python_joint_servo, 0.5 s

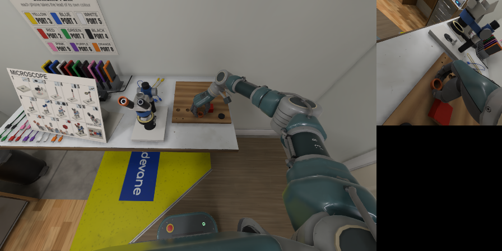R joints 70 32 -85 54 118 -67 -83, 613 -125 29, 0 0 -100, -6 100 0, 26, tips 15 24 124, 24 66 126, 6 65 125, -10 40 65, -21 39 59. Torso joints 668. Base. Head -6 55. Camera 124 -9 620, 57 -6 -82, -10 -99 0
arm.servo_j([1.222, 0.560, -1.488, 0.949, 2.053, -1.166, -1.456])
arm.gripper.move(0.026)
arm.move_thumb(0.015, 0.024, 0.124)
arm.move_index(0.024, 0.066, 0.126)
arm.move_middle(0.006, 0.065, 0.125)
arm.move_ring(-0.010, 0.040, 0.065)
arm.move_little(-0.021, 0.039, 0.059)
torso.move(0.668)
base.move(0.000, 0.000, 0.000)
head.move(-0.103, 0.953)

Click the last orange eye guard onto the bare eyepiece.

arm.servo_j([1.234, 0.579, -1.486, 0.991, 2.045, -1.161, -1.424])
arm.gripper.move(0.011)
arm.move_thumb(0.018, 0.053, 0.115)
arm.move_index(0.022, 0.050, 0.121)
arm.move_middle(0.005, 0.053, 0.120)
arm.move_ring(-0.010, 0.040, 0.059)
arm.move_little(-0.020, 0.039, 0.055)
